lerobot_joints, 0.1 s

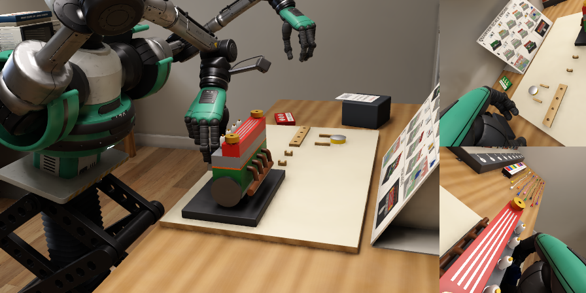R joints 146 6 -117 108 120 -99 170, 401 -40 905, 2 -1 -100, 6 -100 1, 28, tips 15 24 124, 23 66 124, 7 66 124, -10 43 56, -22 42 50. L joints 141 94 -96 96 107 -87 -25, 456 472 1022, 1 0 -100, -86 51 0, 35, tips 16 -22 124, 23 -72 125, 6 -72 125, -9 -40 66, -21 -39 60. Torso joints 144. Base. Camera 759 -907 1256, -35 87 -34, 93 36 -6
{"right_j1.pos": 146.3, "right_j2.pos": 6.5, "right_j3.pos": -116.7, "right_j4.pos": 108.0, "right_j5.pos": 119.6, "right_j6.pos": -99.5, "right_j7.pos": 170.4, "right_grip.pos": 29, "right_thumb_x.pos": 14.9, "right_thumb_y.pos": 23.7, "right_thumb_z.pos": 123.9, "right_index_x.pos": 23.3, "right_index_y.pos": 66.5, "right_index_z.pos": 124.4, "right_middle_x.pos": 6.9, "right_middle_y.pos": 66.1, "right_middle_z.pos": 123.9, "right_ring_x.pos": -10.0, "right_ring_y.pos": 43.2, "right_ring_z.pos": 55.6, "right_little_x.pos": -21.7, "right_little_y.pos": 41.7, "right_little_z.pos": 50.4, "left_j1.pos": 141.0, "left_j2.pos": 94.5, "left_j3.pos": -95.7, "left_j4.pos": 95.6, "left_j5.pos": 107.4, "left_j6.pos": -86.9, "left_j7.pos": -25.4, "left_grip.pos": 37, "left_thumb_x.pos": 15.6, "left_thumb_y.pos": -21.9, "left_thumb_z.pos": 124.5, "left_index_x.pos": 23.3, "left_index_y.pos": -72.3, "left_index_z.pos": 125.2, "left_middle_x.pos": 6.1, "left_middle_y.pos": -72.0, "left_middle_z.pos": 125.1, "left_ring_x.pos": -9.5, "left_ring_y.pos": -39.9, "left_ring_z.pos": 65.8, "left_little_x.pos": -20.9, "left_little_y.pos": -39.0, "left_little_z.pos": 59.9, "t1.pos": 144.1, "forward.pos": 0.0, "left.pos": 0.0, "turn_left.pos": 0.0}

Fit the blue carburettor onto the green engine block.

{"right_j1.pos": 145.1, "right_j2.pos": 6.0, "right_j3.pos": -117.6, "right_j4.pos": 108.2, "right_j5.pos": 118.9, "right_j6.pos": -98.1, "right_j7.pos": 170.8, "right_grip.pos": 13, "right_thumb_x.pos": 18.8, "right_thumb_y.pos": 59.9, "right_thumb_z.pos": 110.0, "right_index_x.pos": 21.3, "right_index_y.pos": 51.1, "right_index_z.pos": 119.5, "right_middle_x.pos": 5.8, "right_middle_y.pos": 49.6, "right_middle_z.pos": 117.7, "right_ring_x.pos": -10.1, "right_ring_y.pos": 43.3, "right_ring_z.pos": 55.2, "right_little_x.pos": -21.3, "right_little_y.pos": 41.7, "right_little_z.pos": 50.5, "left_j1.pos": 141.0, "left_j2.pos": 94.1, "left_j3.pos": -95.7, "left_j4.pos": 95.2, "left_j5.pos": 107.4, "left_j6.pos": -86.9, "left_j7.pos": -25.3, "left_grip.pos": 37, "left_thumb_x.pos": 15.7, "left_thumb_y.pos": -21.9, "left_thumb_z.pos": 124.0, "left_index_x.pos": 23.3, "left_index_y.pos": -72.1, "left_index_z.pos": 125.2, "left_middle_x.pos": 6.1, "left_middle_y.pos": -71.8, "left_middle_z.pos": 125.1, "left_ring_x.pos": -9.6, "left_ring_y.pos": -40.5, "left_ring_z.pos": 65.5, "left_little_x.pos": -20.7, "left_little_y.pos": -39.1, "left_little_z.pos": 60.0, "t1.pos": 143.1, "forward.pos": -0.1, "left.pos": 0.1, "turn_left.pos": 0.0}
